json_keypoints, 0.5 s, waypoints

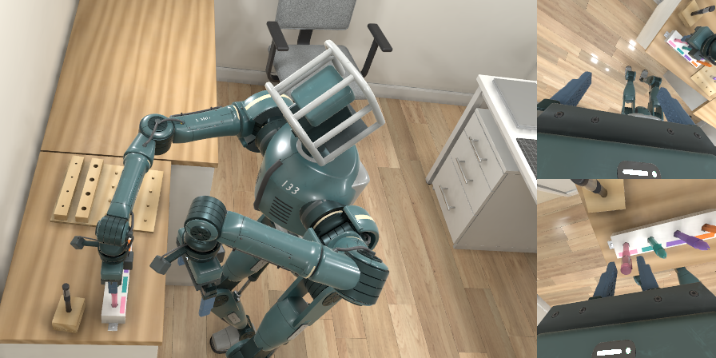R 534 19 151, 0 0 -100, -35 -94 0, 34. L 440 253 451, 0 0 -100, 0 -100 0, 110. Base. Camera 734 791 1428, -41 -55 -72, -89 42 19
{"right": {"points": [534.0, 18.6, 270.8, 543.4, 44.5, 150.9, 524.2, -6.1, 150.7]}, "left": {"points": [439.5, 253.5, 570.6, 439.6, 188.5, 450.7, 439.6, 318.5, 450.6]}, "base": [0.0, 0.0, 0.000]}

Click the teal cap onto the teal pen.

{"right": {"points": [529.2, 8.4, 303.4, 538.5, 34.2, 183.5, 519.4, -16.4, 183.4]}, "left": {"points": [439.5, 253.6, 570.5, 439.6, 188.5, 450.5, 439.6, 318.5, 450.5]}, "base": [-0.2, -0.1, 0.000]}
